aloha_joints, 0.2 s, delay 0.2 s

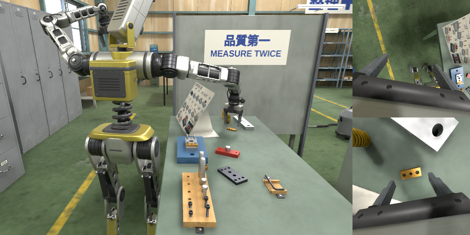R joints 54 73 -75 66 -91 68 24, 402 -553 49, 0 1 -100, -53 -85 -1, 82. L joints 153 47 -113 99 -54 94 32, 395 210 520, 28 -9 -96, -30 -96 0, 110. Torso joints 472. Base. Camera -985 -413 509, 94 15 -30, 16 -99 0
[2.670, 0.819, -1.981, 1.727, -0.951, 1.640, 0.551, 1.00, 0.939, 1.267, -1.307, 1.158, -1.595, 1.185, 0.425, 0.74, 0.472, 0.000, 0.000, 0.000]

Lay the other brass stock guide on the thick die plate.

[2.670, 0.819, -1.981, 1.728, -0.950, 1.640, 0.551, 1.00, 0.907, 1.221, -1.316, 1.099, -1.603, 1.135, 0.413, 0.74, 0.472, 0.000, 0.000, 0.000]
